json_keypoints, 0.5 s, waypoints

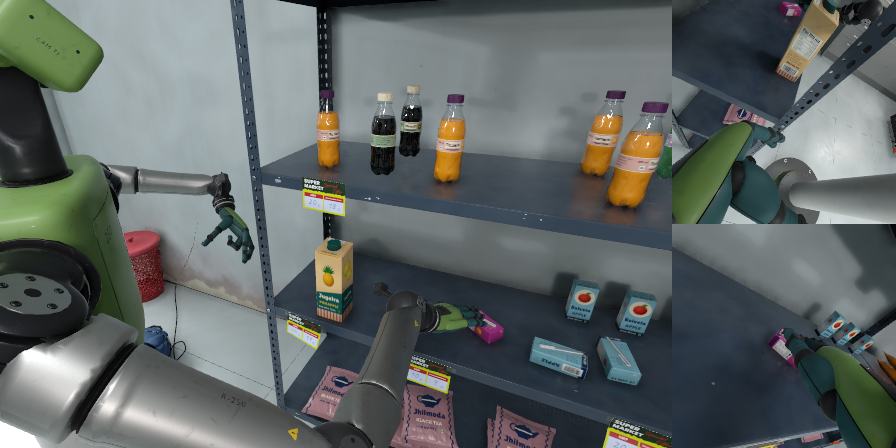R 706 -89 29, 23 5 -97, 95 18 24, 28, tips 56 104 74, 26 141 100, 4 153 102, -18 145 97, -40 123 85. L 305 379 122, -57 -64 -52, -82 39 42, 96, tips 15 13 123, 24 -105 125, 7 -106 125, -10 -40 66, -21 -39 60. Camera 221 -589 634, 37 83 -43, 91 -41 -1
{"right": {"points": [677.6, -94.9, 145.0, 682.7, -93.2, 22.7, 728.8, -84.6, 34.3], "thumb": [56.0, 103.7, 74.4], "index": [26.4, 140.8, 100.4], "middle": [4.2, 153.3, 102.1], "ring": [-17.5, 144.6, 97.1], "little": [-40.0, 122.8, 85.2]}, "left": {"points": [373.2, 455.7, 184.6, 257.1, 402.2, 146.9, 351.9, 356.6, 98.0], "thumb": [15.2, 12.6, 122.8], "index": [23.5, -104.8, 124.6], "middle": [6.5, -106.2, 125.0], "ring": [-9.8, -40.2, 65.8], "little": [-21.4, -39.0, 59.8]}}

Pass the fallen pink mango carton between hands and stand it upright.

{"right": {"points": [700.0, -89.7, 137.4, 704.8, -88.1, 15.0, 751.5, -79.3, 26.7], "thumb": [55.8, 103.7, 74.5], "index": [26.8, 144.0, 95.9], "middle": [4.0, 153.3, 102.0], "ring": [-17.4, 144.6, 97.1], "little": [-40.1, 122.0, 85.8]}, "left": {"points": [362.1, 436.9, 169.8, 247.8, 379.2, 133.2, 343.8, 332.5, 89.1], "thumb": [15.1, 12.5, 122.9], "index": [23.6, -105.6, 124.3], "ring": [-9.8, -40.3, 65.2], "little": [-20.7, -38.8, 59.3]}}
